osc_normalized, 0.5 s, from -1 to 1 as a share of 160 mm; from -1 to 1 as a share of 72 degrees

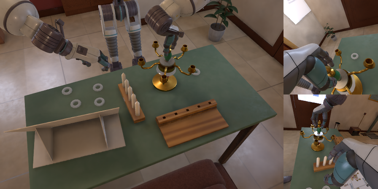R 534 -263 264, -29 17 -94, 50 87 0, 53, tips 22 21 153, 34 94 155, 9 95 155. L 526 102 252, 0 0 -100, 72 -70 0, 38, tips 21 -28 153, 34 -86 154, 8 -87 154. Base. Camera 1267 -291 941, -58 20 -79, 32 95 0

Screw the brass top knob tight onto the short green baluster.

[0.000, 0.000, 0.000, 0.000, 0.000, 0.000, 0.09, 0.000, 0.000, 0.000, 0.000, 0.000, 0.000, 0.000, 0.000, 0.000, 0.002, 0.005, 0.000, 0.000, 0.000, 0.177, 0.37, 0.004, -0.013, -0.001, 0.000, 0.000, 0.000, 0.001, 0.013, 0.000, 0.000, 0.000, 0.000]
